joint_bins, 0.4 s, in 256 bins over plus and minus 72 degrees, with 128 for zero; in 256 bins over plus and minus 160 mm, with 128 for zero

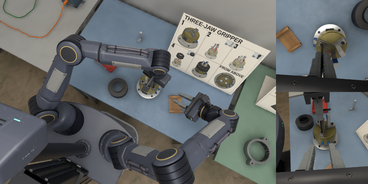R joints 42 10 4 98 32 87 56, 377 -312 1089, 17 80 -57, 98 -21 0, 28. L joints -33 58 40 61 -42 90 -120, 403 -183 1069, 0 0 -100, 19 98 0, 4. Torso joints 520. Base. Camera 120 -241 1915, 23 12 -96, 46 -89 0

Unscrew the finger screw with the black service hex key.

128 128 128 128 128 128 128 66 129 128 127 131 128 125 131 0 128 128 128 128
